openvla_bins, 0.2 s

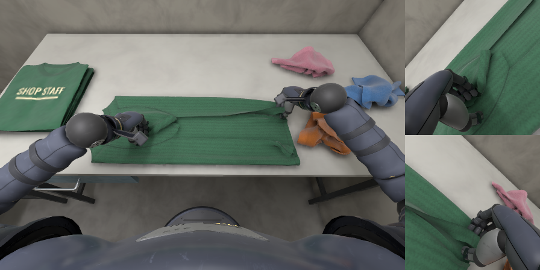R 289 -92 644, 0 46 89, 1 -89 46, 31, tips 15 23 125, 21 69 125, 4 69 125, -12 70 122, -28 72 110. L -202 6 580, -1 51 86, -22 84 -50, 30, tips 15 -24 124, 21 -69 126, 4 -70 125, -13 -70 122, -28 -71 109. Base. Head 0 60. Camera 1334, 0 -50 -87

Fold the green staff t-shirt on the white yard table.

127 136 123 112 128 128 81 128 128 128 128 128 128 128 128 128 128 128 128 128 128 128 133 135 124 114 132 138 80 128 128 128 128 128 128 128 128 128 128 128 128 128 128 128 128 128 128 128 128
